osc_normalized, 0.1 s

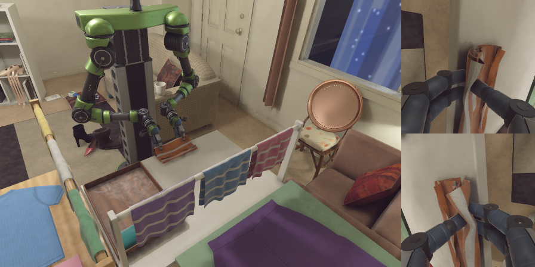R 351 -74 31, 68 0 -74, -74 4 -68, 0, tips 0 -8 144, 12 8 145, -12 7 145. L 351 86 31, 68 0 -73, 73 0 68, 1, tips 0 9 144, 12 -9 145, -12 -9 145. Base. Camera 1388 -613 1004, -63 51 -59, 60 80 5

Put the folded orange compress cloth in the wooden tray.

[0.012, -0.001, 0.053, -0.002, 0.025, -0.001, 1.00, 0.000, 0.000, 0.000, 0.000, 0.000, 0.000, 0.000, 0.000, 0.000, 0.013, -0.001, 0.050, 0.000, 0.011, 0.001, 1.00, 0.000, 0.000, 0.000, 0.000, 0.000, 0.000, 0.000, 0.000, 0.000, 0.000, 0.000, 0.000]
